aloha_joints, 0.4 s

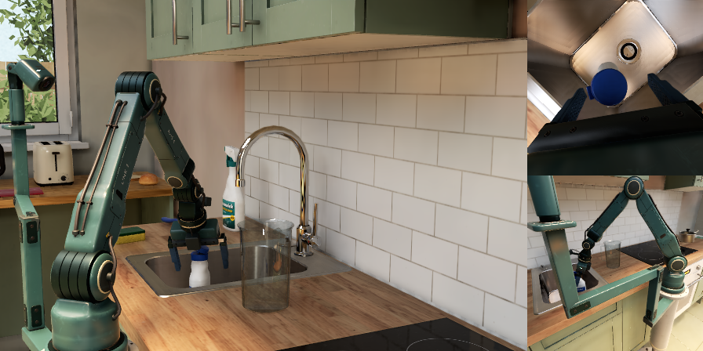R joints -38 29 112 -1 15 -13, 397 318 936, 30 25 -92, 77 -63 8, 110. Camera -323 -1019 1379, 55 82 -14, 83 -56 0
[-0.670, 0.514, 1.962, -0.012, 0.260, -0.230, 1.00]

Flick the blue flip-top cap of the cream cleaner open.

[-0.747, 0.452, 1.891, 0.182, 0.406, -0.294, 1.00]
